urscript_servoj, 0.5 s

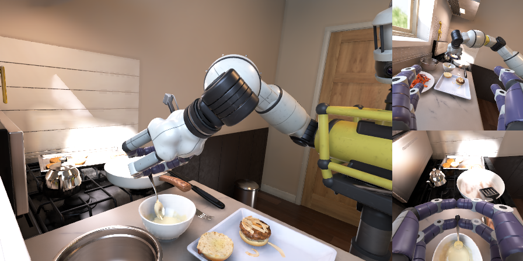R joints 120 5 -121 68 -96 106 33, 881 -278 161, 26 -74 -62, -95 -30 -5, 0, tips 29 -13 210, 29 9 211, -29 14 211, -29 -14 211. L joints 30 85 -19 124 -21 35 -138, 600 310 247, 38 -92 -7, -88 -38 28, 202, tips 29 117 235, 29 -117 234, -29 -117 234, -29 117 234. Torso joints 504. Camera 1062 310 381, -50 -85 -19, -87 49 7
servoj([2.0898, 0.0939, -2.1125, 1.1927, -1.6756, 1.8476, 0.5703]) # right
rq_move(255) # right
set_thumb([0.029, -0.013, 0.210]) # right
set_index([0.029, 0.009, 0.211]) # right
set_middle([-0.029, 0.014, 0.211]) # right
set_ring([-0.029, -0.014, 0.211]) # right
servoj([0.5255, 1.4893, -0.3339, 2.1607, -0.3701, 0.6138, -2.4069]) # left
rq_move(0) # left
set_thumb([0.029, 0.117, 0.235]) # left
set_index([0.029, -0.117, 0.234]) # left
set_middle([-0.029, -0.117, 0.234]) # left
set_ring([-0.029, 0.117, 0.234]) # left
set_torso([0.504])

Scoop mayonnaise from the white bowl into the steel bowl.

servoj([2.0793, 0.1037, -2.1123, 1.2074, -1.6783, 1.8374, 0.6010]) # right
set_thumb([0.029, -0.011, 0.210]) # right
set_index([0.029, 0.008, 0.209]) # right
set_middle([-0.029, 0.011, 0.210]) # right
set_ring([-0.029, -0.011, 0.210]) # right
servoj([0.5260, 1.4886, -0.3343, 2.1604, -0.3713, 0.6139, -2.4060]) # left
